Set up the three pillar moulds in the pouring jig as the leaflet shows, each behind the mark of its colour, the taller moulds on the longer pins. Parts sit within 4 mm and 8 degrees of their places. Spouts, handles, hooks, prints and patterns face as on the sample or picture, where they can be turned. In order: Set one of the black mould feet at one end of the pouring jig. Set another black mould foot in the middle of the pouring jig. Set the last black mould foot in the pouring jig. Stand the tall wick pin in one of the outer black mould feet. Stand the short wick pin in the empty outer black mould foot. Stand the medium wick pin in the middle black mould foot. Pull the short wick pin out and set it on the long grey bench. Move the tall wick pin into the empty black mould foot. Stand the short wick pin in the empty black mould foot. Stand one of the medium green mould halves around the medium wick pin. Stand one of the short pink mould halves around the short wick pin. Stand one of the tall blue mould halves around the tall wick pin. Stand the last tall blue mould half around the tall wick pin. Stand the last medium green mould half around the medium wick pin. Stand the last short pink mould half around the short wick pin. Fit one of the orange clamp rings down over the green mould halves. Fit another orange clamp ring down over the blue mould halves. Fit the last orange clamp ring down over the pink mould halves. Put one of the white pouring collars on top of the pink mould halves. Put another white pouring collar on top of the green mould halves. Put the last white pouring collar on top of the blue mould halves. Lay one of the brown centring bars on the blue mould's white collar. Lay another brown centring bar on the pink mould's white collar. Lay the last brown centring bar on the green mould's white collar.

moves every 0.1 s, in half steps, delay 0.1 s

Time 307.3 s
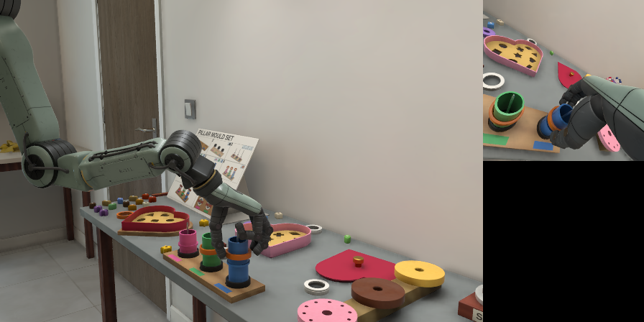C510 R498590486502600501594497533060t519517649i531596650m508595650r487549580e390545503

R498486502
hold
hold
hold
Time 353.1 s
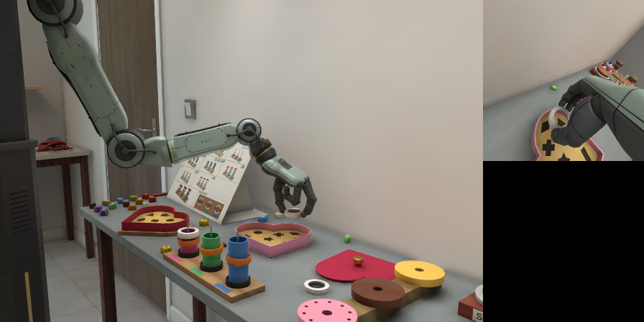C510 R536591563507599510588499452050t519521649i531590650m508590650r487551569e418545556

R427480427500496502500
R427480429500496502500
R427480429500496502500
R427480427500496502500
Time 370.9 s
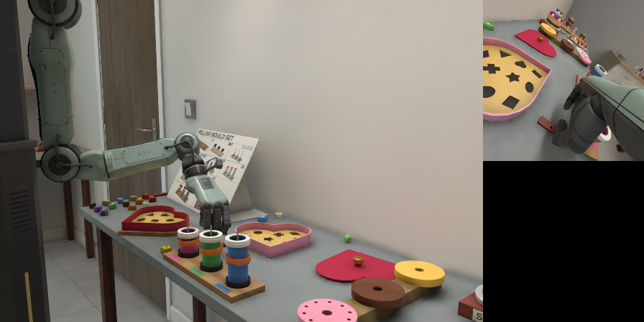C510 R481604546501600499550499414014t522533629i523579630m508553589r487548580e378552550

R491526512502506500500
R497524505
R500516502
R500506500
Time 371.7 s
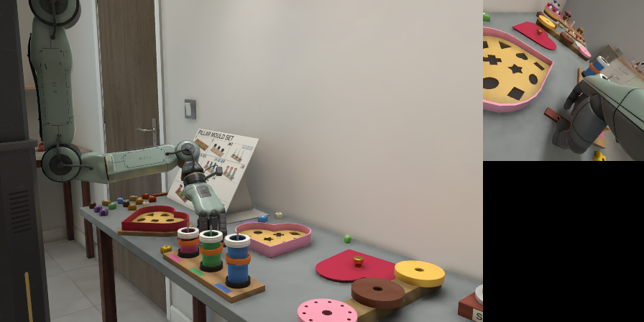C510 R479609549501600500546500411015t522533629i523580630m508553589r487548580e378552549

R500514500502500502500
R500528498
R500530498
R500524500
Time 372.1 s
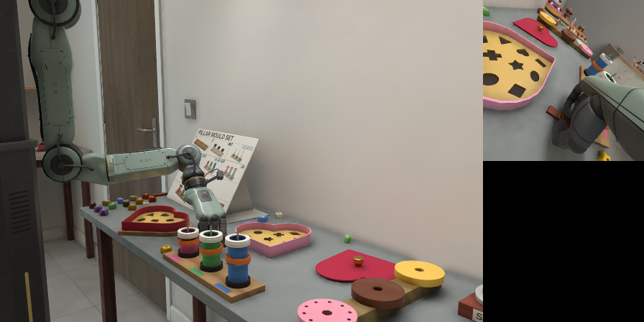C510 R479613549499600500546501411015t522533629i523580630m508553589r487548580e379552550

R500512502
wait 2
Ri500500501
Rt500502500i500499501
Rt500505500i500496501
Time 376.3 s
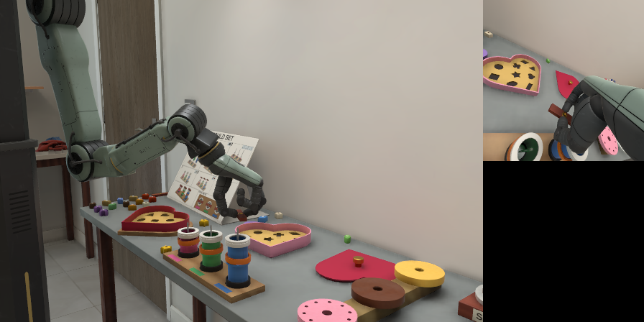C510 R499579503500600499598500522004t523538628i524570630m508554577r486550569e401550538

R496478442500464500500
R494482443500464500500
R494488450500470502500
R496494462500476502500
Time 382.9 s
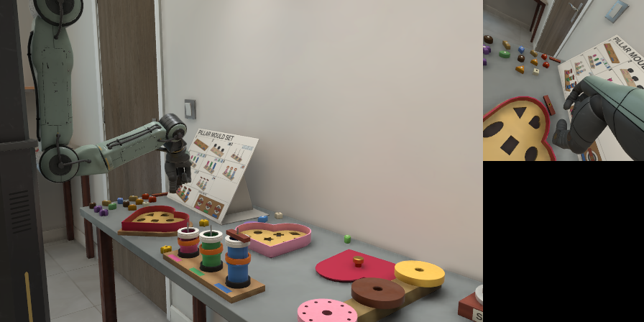C510 R443592622501600498501502600014t522533629i524579630m508553590r487548580e377552547

R471514600504482501500
R470512602502482500500
R470512602502480500500
R470514602504480501500
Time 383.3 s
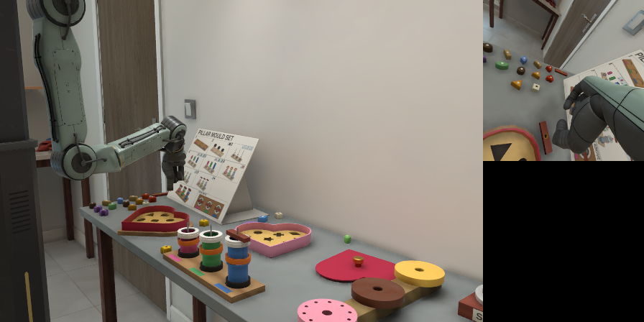C510 R435595644501600498486502599014t522533629i524579630m508553590r487548580e385552555

R470512602504482501500
R471512600504482501500
R471512600504480501500
R472512602502480500500
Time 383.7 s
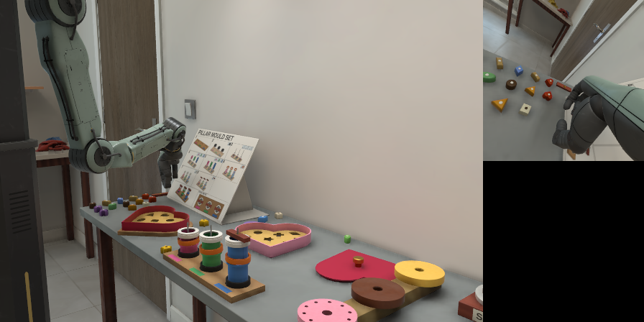C510 R427598666500600499471501596014t522533629i524579630m508553590r487548580e393550568

R472512602502482500500
R471512598504482501500
R473512590504484501500
R480516574502486500500
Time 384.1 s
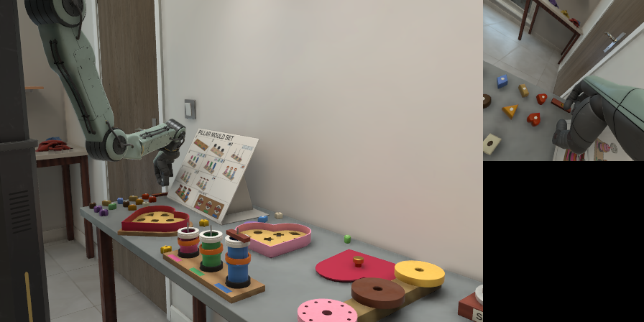C510 R420602688500600499457501590014t522533629i524579630m508553590r487548580e399544586

R487524552502488500500
R494530529
R499530514502496500500
R501520504
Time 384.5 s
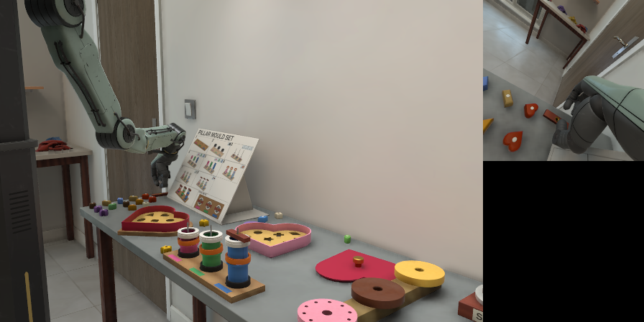C510 R416607700500600499449501586014t522533629i524579630m508553590r487548580e402538598

hold
hold
hold
hold
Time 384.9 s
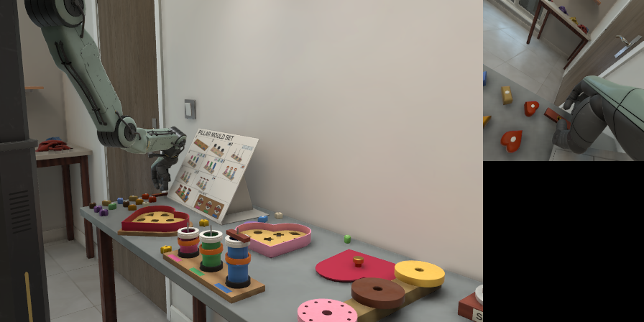C510 R416610700500600500448500586014t522533629i524579630m508553590r487548580e403537599

R502514500
R502528500
R502530500
R502524500
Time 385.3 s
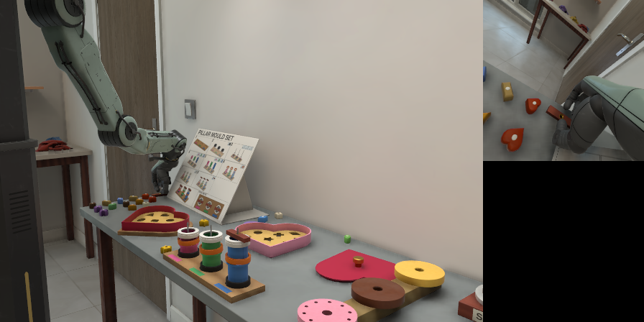C510 R416613700500600500449500586014t522533629i524579630m508553590r487548580e403537600

R500514498
hold
Ri499501501
hold
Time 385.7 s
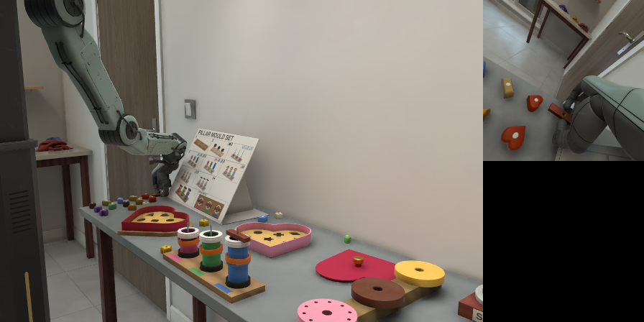C510 R417616700500600500449500586014t523533629i523579630m508553590r487548580e404536601

Rt499502500i499499501
R500502500t499505500i500496501
hold
Rt500504500i501495500
Ri501495500
Rt500502500i500495500
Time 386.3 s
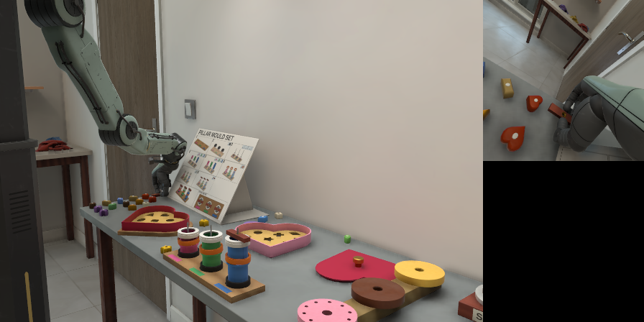C510 R417616700500600500449500586008t522537629i524575630m508553590r487548580e404536601

Ri500496501
Rt500498499i499500500
Rt500500498i500499499m500500498r500500498
Rt500502498i500498498m500499496r500500496
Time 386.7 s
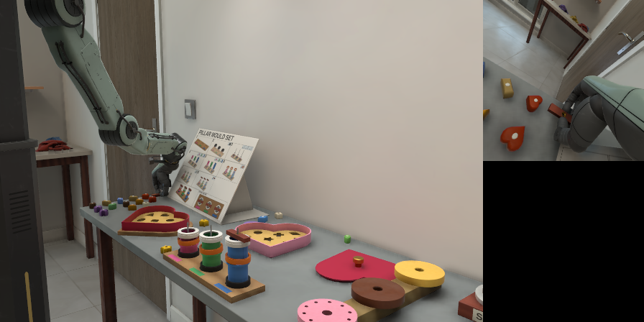C510 R417616700500600500449500586005t522538629i524571631m508553590r487548580e404536601

Ri500497499
Rm500500496r500500496
Rt500503500i500497500m500500496r500500497
Rm500500496r500500497
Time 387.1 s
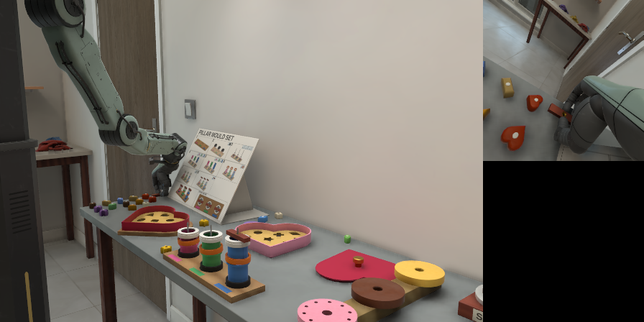C510 R417616700500600500449500586004t522538628i524570630m508552585r487548576e404536601

Rm500500496r500500497
R500498500t501504499i501496499m500500496r500501497
R500482500
R500462500m500501498r500501498
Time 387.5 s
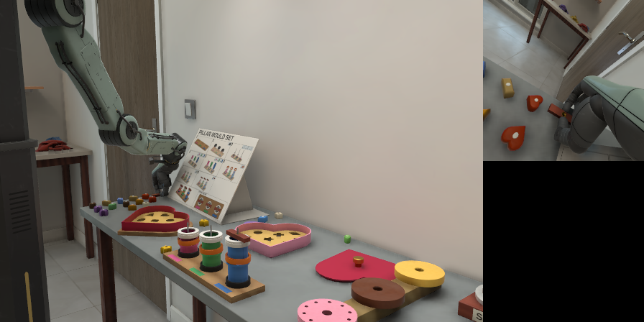C510 R417616700500600500449500586004t522538628i524570630m508552580r487549572e404536601

R500446498
R504440493500502500500m500501499r500502499
R512446470500508500500
R522458443500516500500
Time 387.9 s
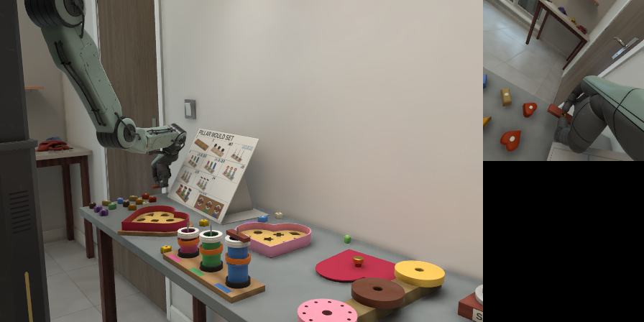C510 R417605699500600500449500586004t522539629i525570631m508553578r487550570e402538597

R531470421500522500500
R538480406500524500500
R541486400498524502500
R541490400498524502500
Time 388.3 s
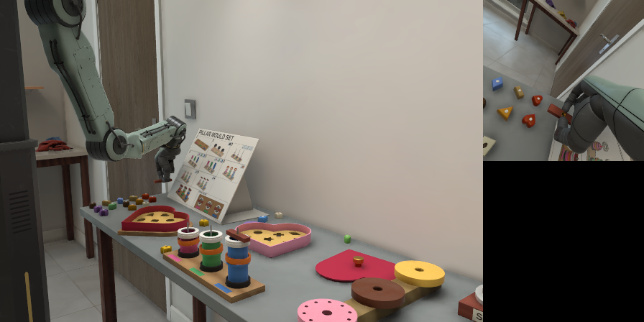C510 R424597683500600501463499593004t522539629i525570631m508553578r487551569e398546581

R539492402498526500500
R540492400498526500500
R541490400498526500500
R541490400498526500500
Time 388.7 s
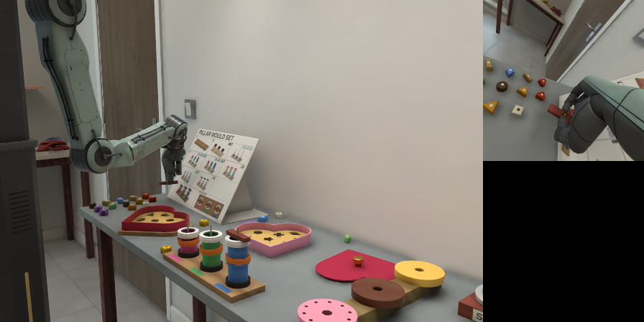C510 R433595661500600501481499598004t522539629i525570631m508553578r487551569e392551564

R541490400498524500500
R540490400498524500500
R539490402498526500500
R540490400498526500500
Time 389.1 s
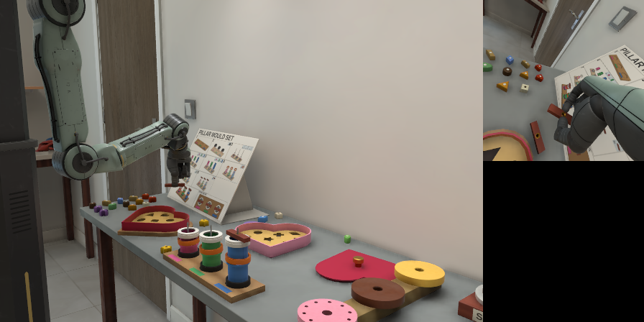C510 R442592639500600501501499600004t522539629i525570631m508553578r487551569e384552553

R540490400498526500500
R540492400496526499500
R540492400496526499500
R538490400498526500500
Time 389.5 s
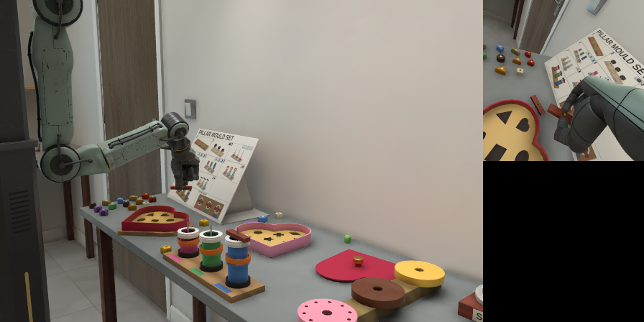C510 R451589617500600501521499598004t522539629i525570631m508553578r487551569e375552547

R536490399498526500500
R534492397496526501500
R534492397496526501500
R534492397498526500500
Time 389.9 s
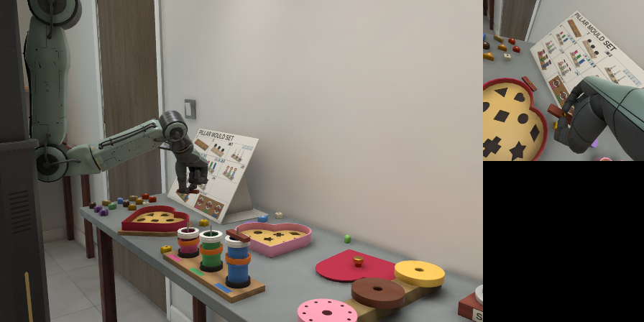C510 R459587595500600501540499592004t522539629i525570631m508553578r487551569e370552548

R530492396498526500500
R526492395496526499500
R522492394496526499500
R516494393498526500500
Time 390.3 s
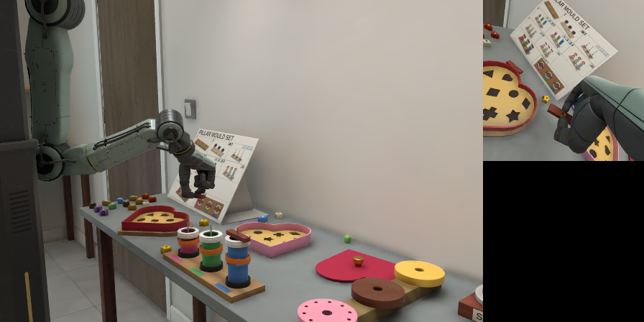C510 R466585572500600501557499582004t522539629i525570631m508553578r487551569e370552551

R509496391498526502500
R498496391498526502500
R489498396498526500500
R486500403496524499500
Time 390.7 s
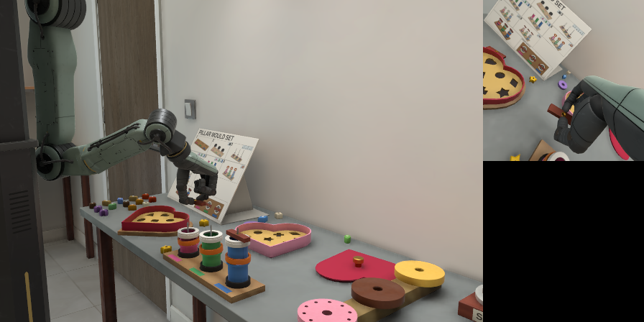C510 R468583549500600501572499569004t522539629i525570631m508553578r487551569e373552554

R488502422496520501500
R492508443498514502500
R497520467498510502500
R499528484
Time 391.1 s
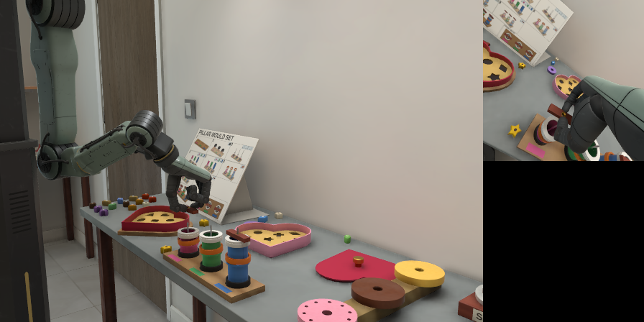C510 R465584531501600501582499558004t522539629i525570631m508553578r487551569e375552555

R499518494
hold
hold
hold
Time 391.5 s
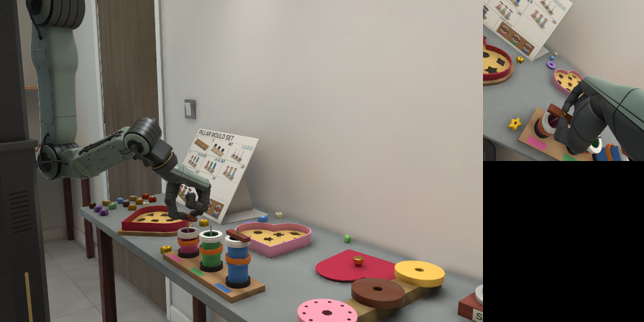C510 R465588529500600500583500556004t522539629i525570631m508553578r487551569e374552555

R502504500497502504500
R502510500497502505500
R502516500
R500520500
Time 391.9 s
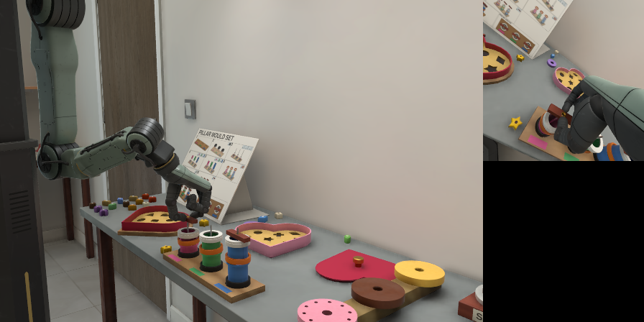C510 R466589529498600499583503555004t522539629i525570631m508553578r487551569e375552555

R500522502
R500520502
R500520500
R500518500
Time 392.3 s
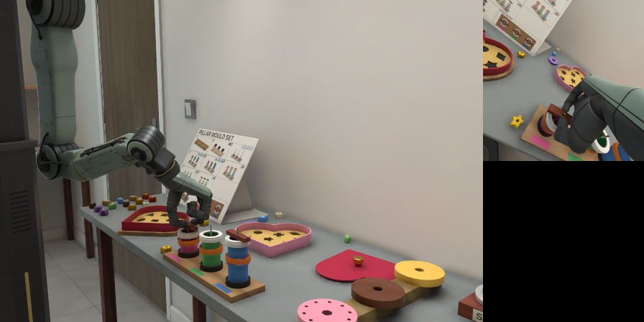C510 R466594529498600499583503555004t522539629i525570631m508553578r487551569e374552555

R500510500
hold
hold
R500500500t501502499i500498499
R500498500t499500500i500499500
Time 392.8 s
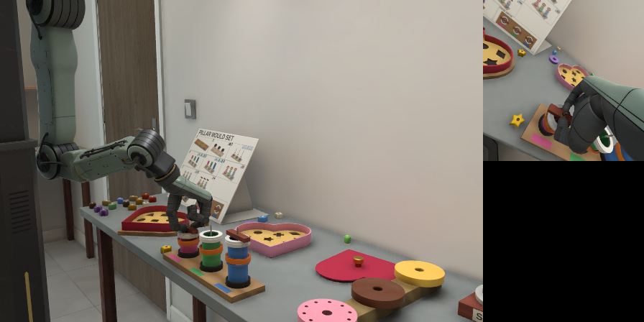C510 R466596529498600499583503555004t522538629i525570630m508553578r487551569e373552556

Rt500499500i500501500
Rt500499500
Rt500499500i500501500
Rt500499500i500502500
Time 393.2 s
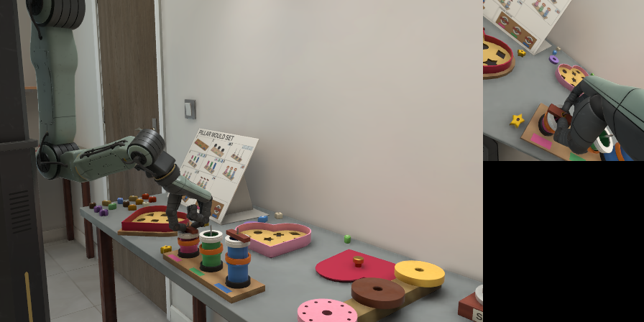C510 R466595529498600499583503555006t522537629i525571631m508553578r487551569e373552556

Rt500496500i499504499
Ri500503500
Rt500499500i499504500m500499505r500498504
Rt500502500m500500507r500499506
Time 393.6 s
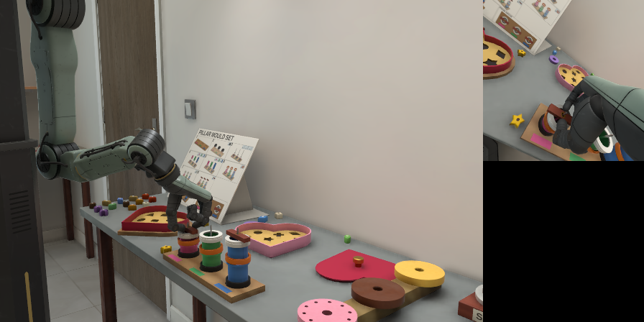C510 R466595529498600499583503555012t522533629i524575630m508553578r487551570e373552556

Rm500500507r500499507
Rm500500507r500499506
hold
Rr500499503
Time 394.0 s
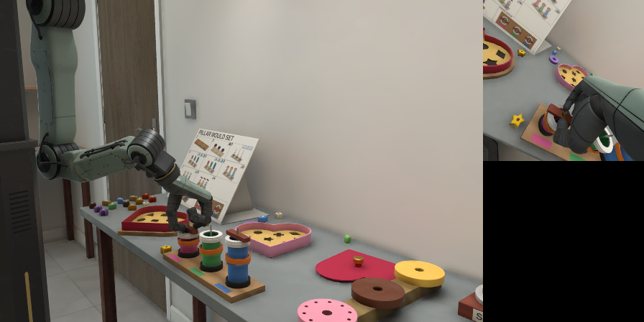C510 R466595529498600499583503555010t522536629i523577631m508552587r487549578e373552556

hold
R500498500m500500501
R500486500
R500472500
R498458500
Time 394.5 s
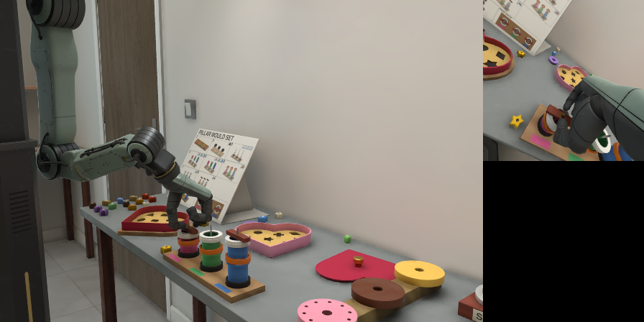C510 R466593529498600499584503555010t522536629i523577631m508552589r487549580e374552555

R500452500
R500458500
R500472500
R500486500
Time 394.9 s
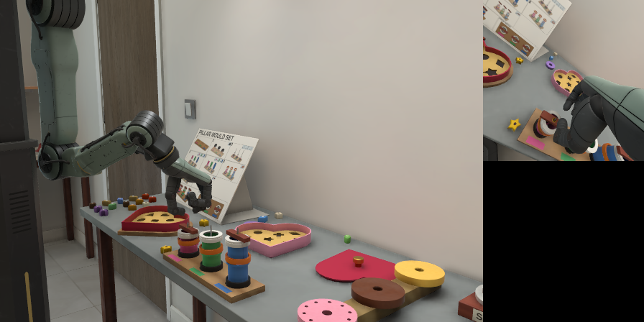C510 R465584529498600498584503555010t522536629i523577631m508552589r487549580e375552554

hold
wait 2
Rt500499501i499501502
Rt501493509i498511512
Rt500477519i496529519
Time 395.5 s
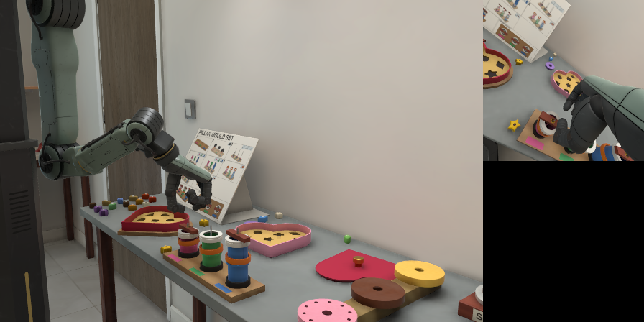C510 R465583529498600499584503555011t522535629i523578632m508552589r487549580e376552554

Rt500460518i497540515
Rt498461509i499534505
Rt498474501i500517500
Rt498489498i501507498
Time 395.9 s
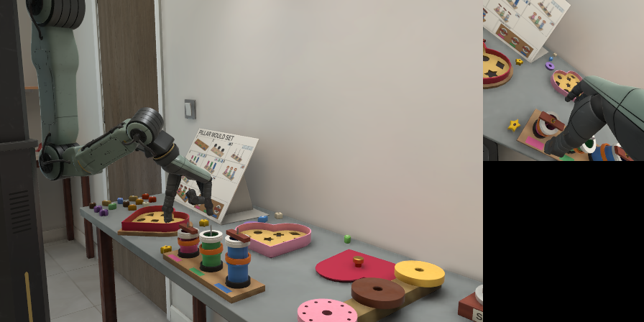C510 R465583529498600499583503555073t522494649i519621649m508552590r487549580e376552554

Rt498496499i500503499
hold
hold
Rt500499500
hold
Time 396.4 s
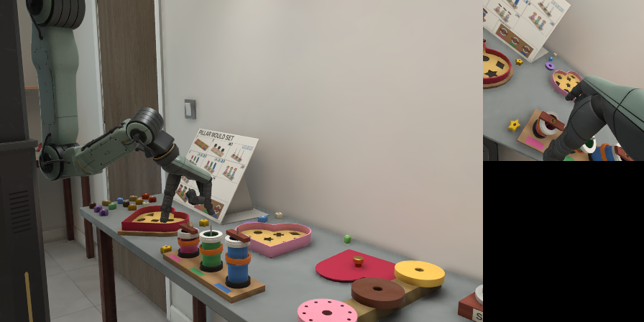C510 R465583529498600499583503555081t519487647i520622649m508552590r487549580e376552554

hold
hold
R497500516500496500500t500504501i500496501
R493502535500492500500t500507501i500493500
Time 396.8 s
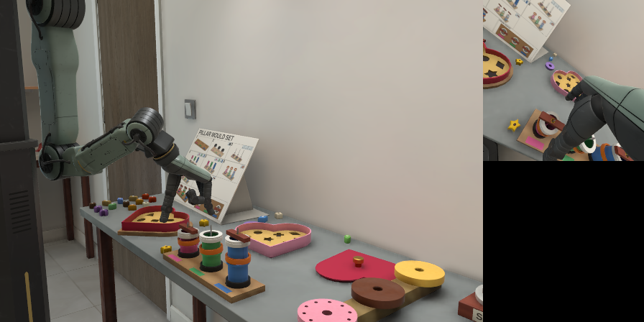C510 R465583530498600499583503555081t519487647i520622649m508552590r487549580e376552554

R487506552500482500500t500510501i500490500
R483506562500472500500t500510500i500492499
R482508568500466500500t500510500i500493499
R483508572500464498500t500510500i500495500
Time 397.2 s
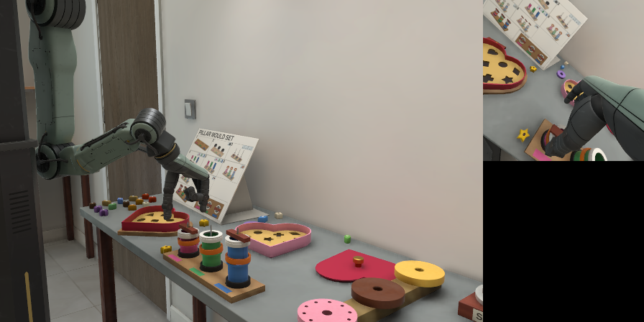C510 R462584542498600497573503568063t520499649i520610650m508552590r487549580e372552555

R483508572502462498500t500506500i500494500
R480508574502462500500t500505500
R482508574502464500500t500501500i500499500
R482508574502464500500t500509500i500491500m500500499r500500499
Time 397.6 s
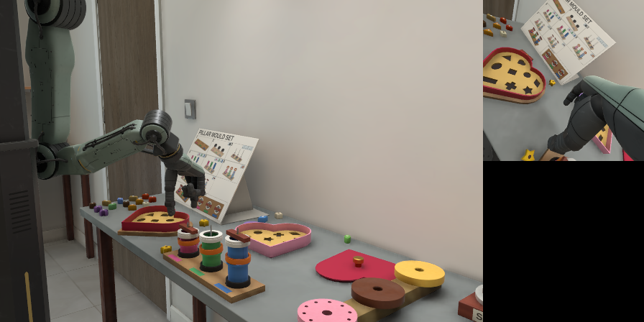C510 R458586558499600497550503586052t520507649i520603650m508552590r487549580e368551555

R482508574504464501500t500501500i500499500m499500500r499500500
R483508572504464501500t500503500i500497500r499500500
R483508572502462500500t500499500i500504500r500500501
R482508574502462500500
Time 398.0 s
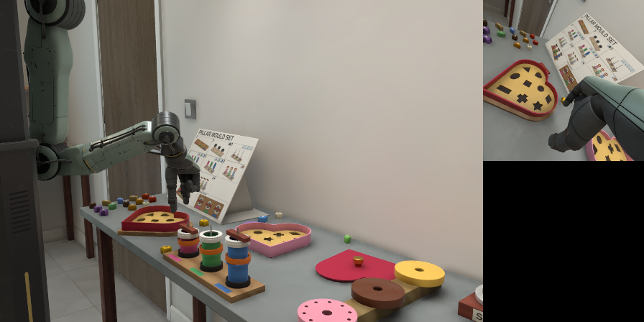C510 R453588574500600497524503597047t520510649i520600650m507552589r486549580e368552552

R482508574504464501500
R482506574504464501500
R482506574502464498500
R483508572502464500500
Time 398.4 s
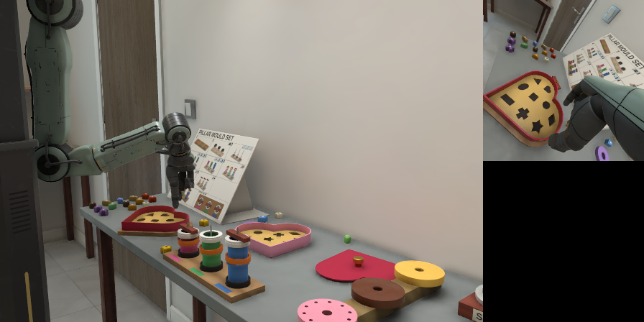C510 R449590591500600497496503600048t520510649i520602650m507552589r487549580e372552549

R482508574504462501500
R484508574504462501500
R484508574502464500500
R482506574502464500500
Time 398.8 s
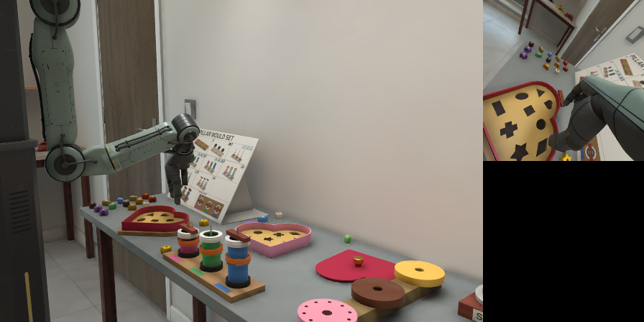C510 R445592607501600498467502594048t520510649i520602650m507552589r487549580e380552550

R483506572504464501500
R485508572504464503500
R484512574502464502500
R485516570502464500500
